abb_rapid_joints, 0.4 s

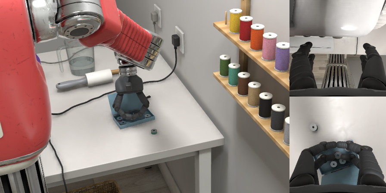R joints 44 34 -49 43 60 -88 -78, 479 -428 26, -30 6 -95, 21 98 0, 0, tips 18 -9 130, 18 4 130, -18 15 131, -18 -15 131. L joints 68 14 -77 91 -113 97 -17, 471 -7 245, 0 0 -100, 0 -100 0, 126, tips 18 74 147, 18 -74 147, -18 -74 147, -18 74 147. Torso joints 558. Camera -876 -155 878, 85 -20 -49, -27 -96 -6
T_ROB_R: MoveAbsJ [44.1,34.2,-48.7,43.2,60.4,-87.8,-77.9], vmax, fine, tool0;
T_ROB_R: g_MoveTo 0.0;
T_ROB_R: Set_thumb [18.4,-8.6,130.3];
T_ROB_R: Set_index [18.4,4.4,129.9];
T_ROB_R: Set_middle [-18.4,14.7,130.9];
T_ROB_R: Set_ring [-18.4,-14.8,130.9];
T_ROB_L: MoveAbsJ [67.6,13.7,-77.0,90.7,-112.6,96.9,-16.9], vmax, fine, tool0;
T_ROB_L: g_MoveTo 126.1;
T_ROB_L: Set_thumb [18.4,74.0,146.6];
T_ROB_L: Set_index [18.4,-74.1,146.5];
T_ROB_L: Set_middle [-18.4,-74.1,146.5];
T_ROB_L: Set_ring [-18.4,74.1,146.5];
Set_torso [557.6];

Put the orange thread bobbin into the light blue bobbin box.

T_ROB_R: MoveAbsJ [44.3,32.8,-48.6,39.8,60.2,-86.0,-79.7], vmax, fine, tool0;
T_ROB_R: Set_thumb [18.4,-7.1,128.8];
T_ROB_R: Set_index [18.4,2.1,128.3];
T_ROB_R: Set_middle [-18.4,11.3,129.1];
T_ROB_R: Set_ring [-18.4,-11.3,129.2];
